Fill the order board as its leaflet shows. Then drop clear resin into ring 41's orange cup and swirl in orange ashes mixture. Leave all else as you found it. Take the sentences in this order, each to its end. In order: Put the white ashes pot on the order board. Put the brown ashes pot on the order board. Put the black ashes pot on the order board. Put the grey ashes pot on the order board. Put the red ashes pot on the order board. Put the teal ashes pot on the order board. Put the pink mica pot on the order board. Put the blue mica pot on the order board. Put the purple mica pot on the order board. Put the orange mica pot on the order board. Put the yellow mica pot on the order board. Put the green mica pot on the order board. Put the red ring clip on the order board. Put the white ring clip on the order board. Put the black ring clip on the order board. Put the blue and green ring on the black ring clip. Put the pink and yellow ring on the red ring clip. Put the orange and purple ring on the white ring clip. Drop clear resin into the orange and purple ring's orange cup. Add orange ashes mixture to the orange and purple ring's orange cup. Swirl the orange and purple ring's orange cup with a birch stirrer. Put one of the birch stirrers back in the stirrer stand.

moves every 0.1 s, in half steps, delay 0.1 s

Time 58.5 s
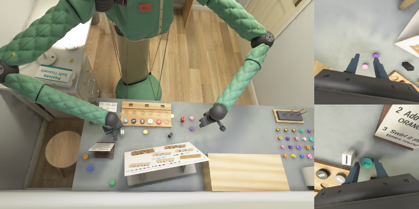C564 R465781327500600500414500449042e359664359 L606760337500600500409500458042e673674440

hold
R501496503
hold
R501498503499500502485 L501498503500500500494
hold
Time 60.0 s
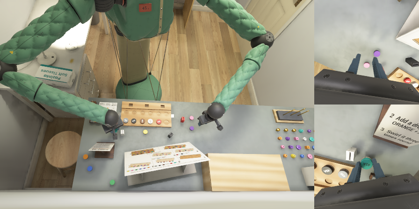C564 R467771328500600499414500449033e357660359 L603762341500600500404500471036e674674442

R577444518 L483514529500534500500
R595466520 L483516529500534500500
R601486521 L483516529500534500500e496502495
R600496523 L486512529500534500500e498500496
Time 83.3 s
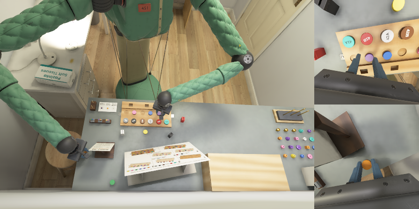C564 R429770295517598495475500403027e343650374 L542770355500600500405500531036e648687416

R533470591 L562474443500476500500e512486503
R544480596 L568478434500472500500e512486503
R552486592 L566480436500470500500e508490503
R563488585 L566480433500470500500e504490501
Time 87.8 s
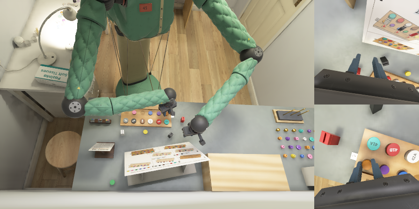C564 R549779360509598484414500450027e426697336 L579760319500600500402500481036e654679418

hold
hold
R501498503500500500514
R501498503500500500509
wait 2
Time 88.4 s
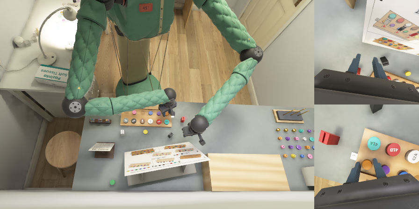C564 R549779360509598484414500450036e426697336 L579760319500600500402500481036e654679418

hold
hold
R500488500
R500470500
R487456491502500501500
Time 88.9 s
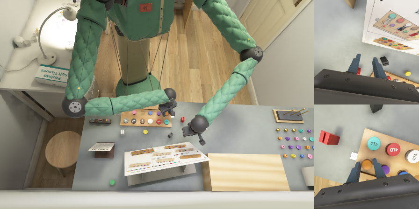C564 R549778359509598484414500450036e426696336 L579760319500600500402500481036e654679418

R467454473505500503500e469462489
R446466455507500504500e451456491
R432480443507500504500e438460500
R427492440508500506500e436466506
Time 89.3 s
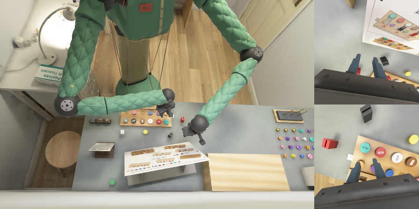C564 R541770352507599488414500450036e415688335 L579760319500600500402500481036e654680418

R426494434511500505500e440466508
R427496437511500505500e443470510
R427496437508500506500e447472511
R435502442507500504500e460480510
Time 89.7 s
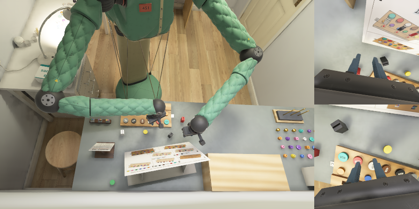C564 R524769337503600495414500449036e400680337 L578760319500600500402500481036e654679418

R446514455507500504500e473490508
R463524468
R484526487502500501500
R495524497
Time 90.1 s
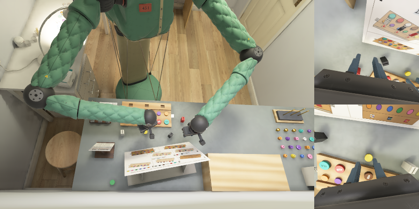C564 R514774327501600500414500449036e395679339 L579760319500600500402500481036e654679418

R499514502
R501506503499500502500
hold
R501498503
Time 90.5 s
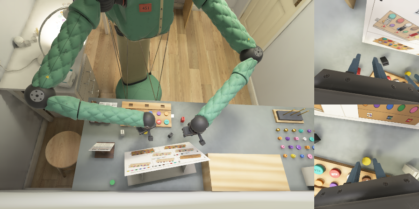C564 R514777327500600500414500449036e395680339 L579760319500600500402500481036e654679418

hold
hold
R501508506
R500518507
R501518506
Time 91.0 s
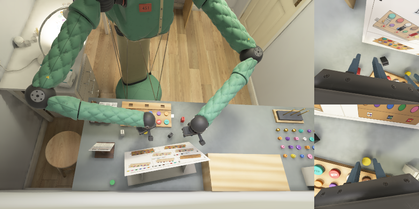C564 R514779328500600500414500449036e395681339 L578760319500600500402500481036e654679418

R502514504
R501508503
hold
hold
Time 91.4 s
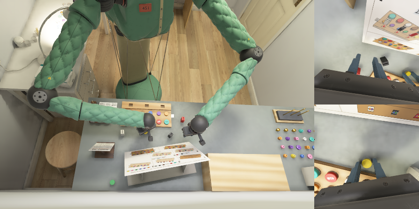C564 R514782328500600500414500449036e396682340 L579760319500600500402500481036e654679418

hold
R501498503500500500485
hold
hold
hold
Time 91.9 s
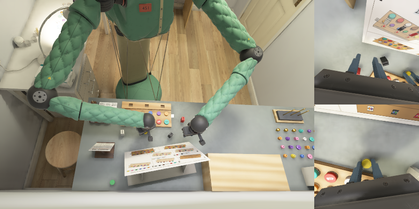C564 R514782328500600500414500449027e396682340 L579760319500600500402500481036e654679418

hold
R501496503500500500493
R501486503500500500504
R499466504
R489450517
R472440532e472470503
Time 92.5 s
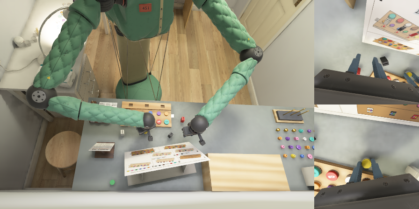C564 R513777328500600500414500449027e393680340 L578760319500600500402500481036e654679418

R455440547
R446448560
R437460569
R431474572
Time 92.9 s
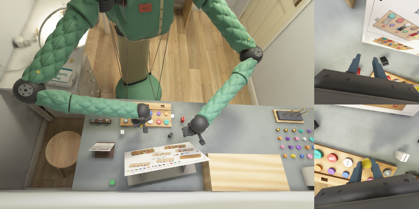C564 R502766339500600500414500449027e380673345 L578760319500600500402500481036e654680418

R430492573e442484536 L501498503
R431510575e447488537
R440524566e456496533
R454536551
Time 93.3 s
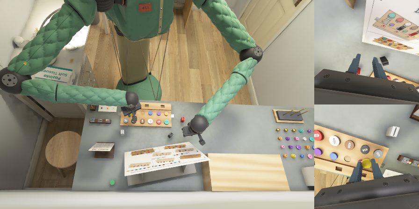C564 R485767356500600500414500449027e366670354 L578760319500600500402500481036e654680418

R468540537
R485536519
R496528507
R499516502
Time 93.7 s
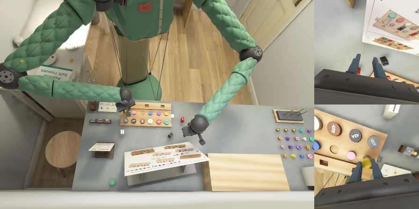C564 R481774360500600500414500449027e364673357 L578760319500600500402500481036e654680418

R501506503
hold
hold
hold
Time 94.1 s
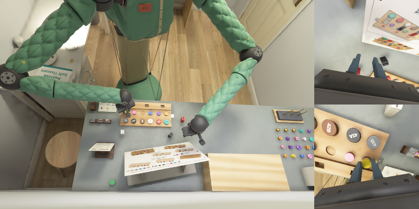C564 R481776360500600500414500449027e364673357 L578760319500600500402500481036e654680418

R501500503
R501506503
R501512503
R501514503
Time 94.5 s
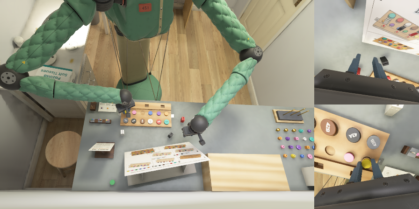C564 R481778360500600500414500449027e365674357 L578760319500600500402500481036e654680418

R501508503
hold
R501498503
hold
R501498503500500500514
R501498503500500500509
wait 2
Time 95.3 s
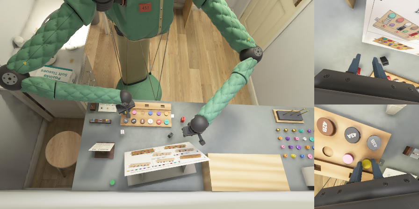C564 R481779360500600500414500449027e365675357 L578760319500600500402500481036e654680418

hold
hold
R502494501
R501478498
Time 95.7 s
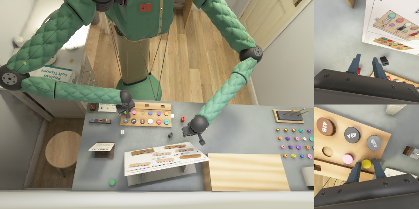C564 R481779360500600500414500449036e365675357 L578760319500600500402500481036e654680418

R498458492
R495444471
R494438448e492462494
R490432431497502501500e489458495
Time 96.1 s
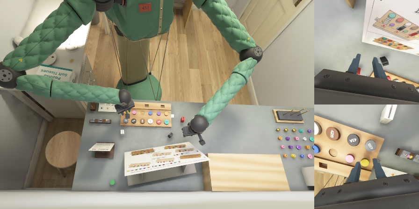C564 R480769353500600500414500449036e362669357 L578760319500600500402500481036e654679418

R489432423496504499500e489462498
R488432420497506498500
R488432417497506498500
R486434419496504499500
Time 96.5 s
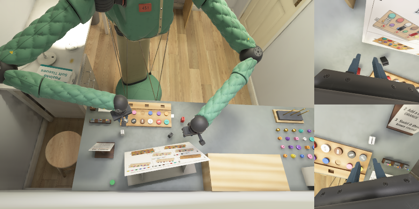C564 R477754335502600498412500453036e358660358 L578760319500600500402500481036e654680418

R486436419496504499500
R488436417495506497500
R485440414495506497500
R483448410496506499500e509482487
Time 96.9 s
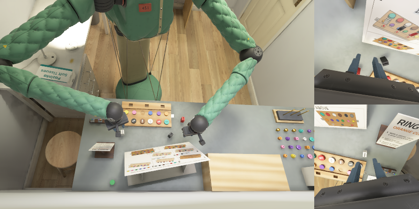C564 R474740314503600494410501457036e356655359 L578760319500600500402500481036e654680418

R485458406494506498500e517490482
R488478403494506498500e522498478
R486498397494506498500
R489518404496506499500
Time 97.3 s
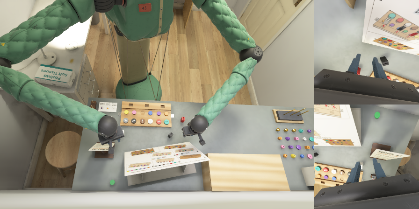C564 R471737291504599491408500461036e359653356 L578760319500600500402500481036e654680418

R493534406494506498500
R493548409494506498500
R493556416494506498500
R495562420494506498500e553530463
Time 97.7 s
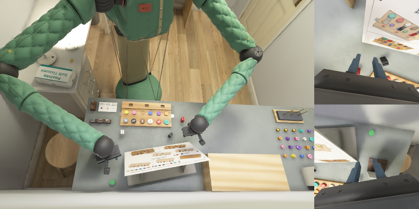C564 R469746273505599488406501465036e366658351 L578760319500600500402500481036e654679418

R498568424494506498500
R499570430493504500500
R497578436494504501500
R498572448
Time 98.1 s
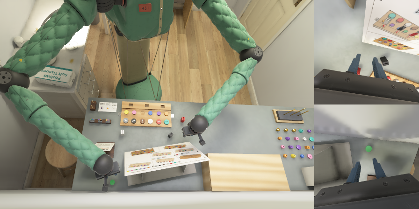C564 R469762257505599485405500468036e376665345 L578760319500600500402500481036e654679418

R500566464
R499552483498500499500e545532479
R499538497
R502518501
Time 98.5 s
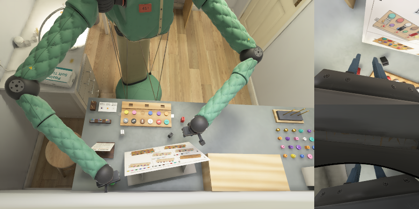C564 R468775251506599484405500468036e382670343 L578760319500600500402500481036e654679418

R502510504
hold
hold
hold
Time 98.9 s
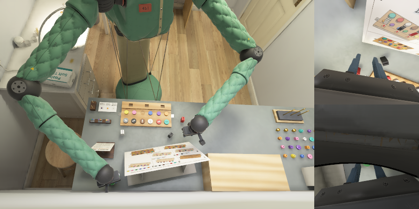C564 R469777251506599484405500468036e383671343 L578760319500600500402500481036e654679418

R501508503
R502518504
R502520504
R502514501
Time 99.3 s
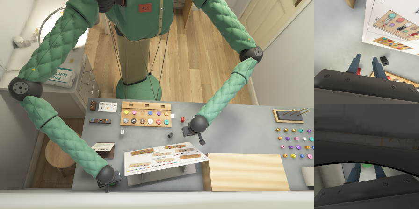C564 R469781251506599484405500468036e384673343 L578760319500600500402500481036e654679418

R502506501
hold
hold
hold
hold
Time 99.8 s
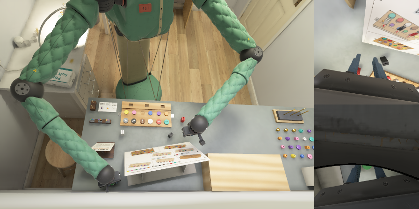C564 R469782251506599484405500468036e384674343 L578760319500600500402500481036e654679418

hold
R501494503
hold
hold
R502496504
hold
R501496503499500502485 L501496503500500500496
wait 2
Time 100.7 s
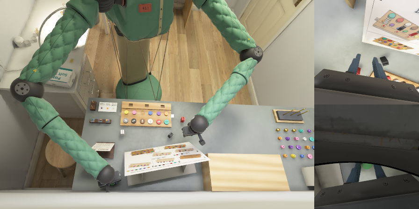C564 R469782251505599484405499468035e384674343 L578760319500600500402500481032e654679418

L501498503
hold
hold
R501492503498500499493 L501498506
R502476504498500499504 L500498522498504499500
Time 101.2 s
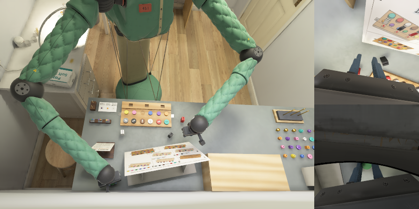C564 R469781251505598483405500468027e384673343 L578760319500600500402500481032e654680418

R501454506 L498500542498508499500e507500507
R500430514 L499502564500514500500e518500519
R502416526e488470499 L499502581500520500500e525504531
R506412542e482466502 L496504593500524500500e529506539
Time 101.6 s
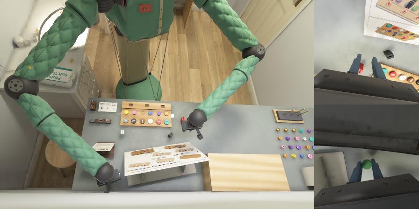C564 R469768254506598483405500468027e379667344 L578761332500600499400500491032e660679425

R507412558 L496508596502526501500e527502535
R512424575 L498518583502524501500
R517440586503500499500 L498524561500518500500
R523452592 L497530537500512500500
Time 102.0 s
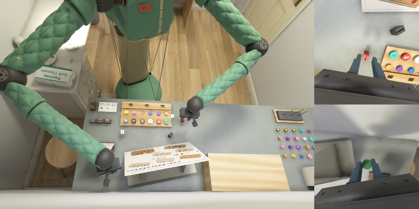C564 R471752269506598483405500468027e369660349 L576765349500600499400500508032e666680433

R528462595 L500528514500508500500
R537478596 L501520506
R546488598e509504494 L502512504
R553498593e519508486
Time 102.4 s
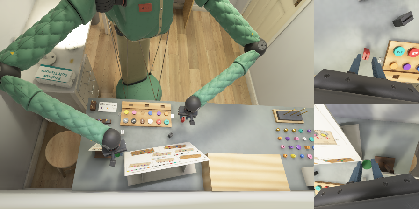C564 R479747289506598483405500469027e365659352 L576770351500600500401500512032e666682434

R561506593 L501500503
R562516591
R558520586
R554526589 L502496501
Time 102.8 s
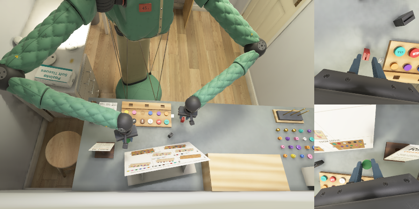C564 R491750309506598483405500469027e370663349 L576770351500600500401500512032e666682434

R552530592e540532479
R546530590e539530480
R541530594e537534484
R534532597
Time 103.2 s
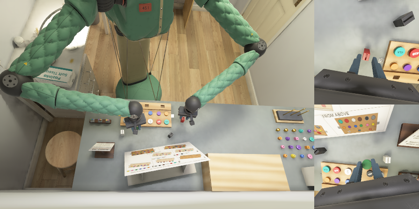C564 R502758331506598483405500469027e377670346 L576770351500600500401500512032e666682434

R530532599
R529534598
R523538592
R519540580e535540494
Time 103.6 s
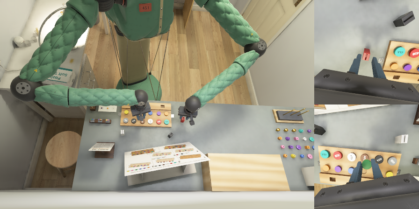C564 R507766350506598484405500469027e383680346 L576770351500600500401500512032e666682434

R515538565
R507536543
R504530522
R502520508
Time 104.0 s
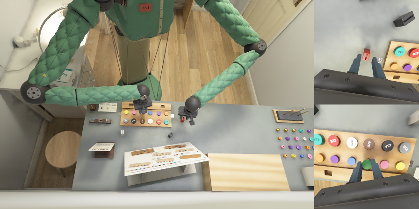C564 R509774359506598484405500468027e387686346 L576770351500600500401500512032e666682434

R501510503
R501504503
hold
hold
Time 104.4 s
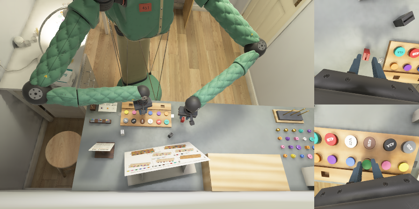C564 R509776359506598484405500468027e387687346 L576770351500600500401500512032e666682434

R501496503
hold
R501500503
R499504502
R499510502
R501516503
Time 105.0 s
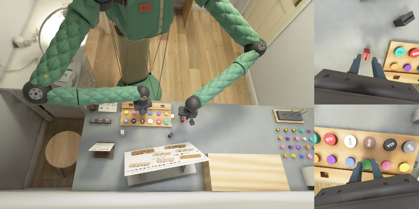C564 R508778359506598484405500468027e387687347 L576770351500600500401500512032e666682434

hold
R501502503
hold
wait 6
R501500503499500502515
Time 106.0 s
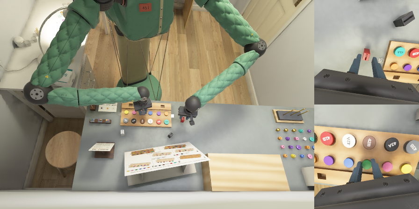C564 R508779359506598484405500468027e387688347 L576770351500600500401500512032e666682434

R501500503499500502509
R501498503500500500500
hold
R502488501 L501504503
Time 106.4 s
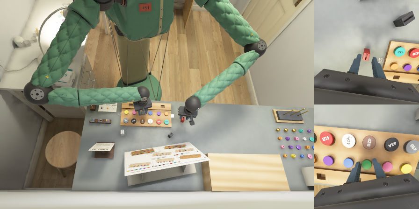C564 R508779359505598483405500468036e387688347 L576770351500600500401500512032e666682434

R501472503 L501518503500502500500
R501464503e501484491 L502526504500504500500
R501466503e502482489 L501524503
R501472503 L501516503
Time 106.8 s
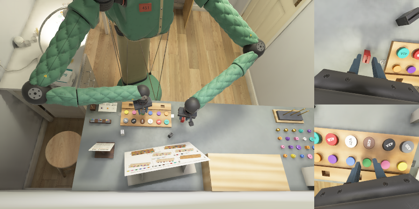C564 R508773359506598483405500468036e386685346 L577775351500600500401500513032e665685434

R502480501 L501506503
R501490503
hold
hold
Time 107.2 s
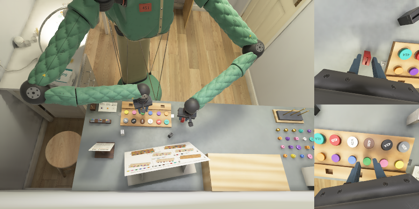C564 R508771359505598483405500468036e386684346 L577777351500600500401500513032e665685434

R502496504
hold
hold
R501498503500500500496 L501498503500500500481
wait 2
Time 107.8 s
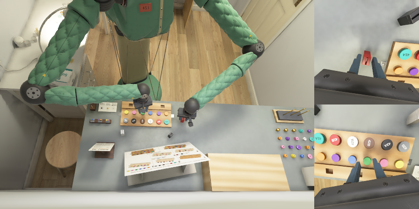C564 R508771359505598484405500468032e386684346 L577777351500600500401500513024e665685434

hold
R500496500 L499494502
R491494489502502501500 L498478503500502500500
R478490476504502501500 L492460504500508500492
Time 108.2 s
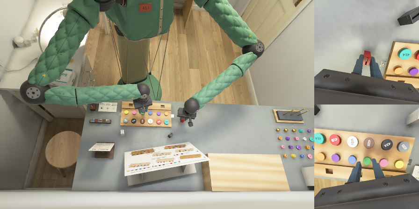C564 R507771358505599484405500469032e385684346 L576775351500600500401500514019e665684434

R465486462508504503500 L472446510500516500500e494478479
R454484450512506503500 L451438516500524500500e488472468
R448482441517508504500 L436438520500530500500e480476461
R444482436518510505500 L428444522500532500500e475480457
